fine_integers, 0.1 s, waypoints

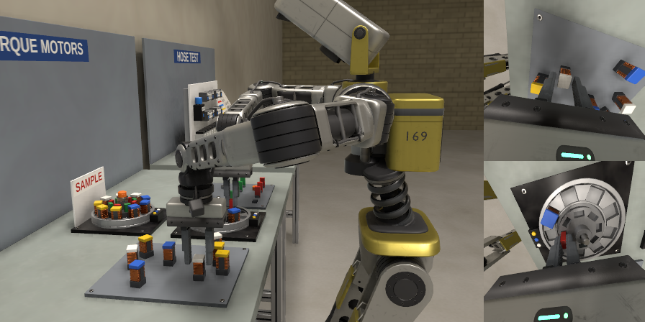R 376 -36 63, 0 0 -100, 100 2 0, 9. L 372 293 46, 0 0 -100, 100 7 0, 33. Base. Camera 116 1102 422, 19 -96 -21, -98 -19 -2
37618,-3633,6321,-21926,-22472,-19,880,37152,29279,4560,21370,23007,-5,3259,0,0,0

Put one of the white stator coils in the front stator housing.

37650,-3664,5068,-21902,-22606,-63,0,37139,29275,4244,21252,23082,10,0,-1,-1,-3
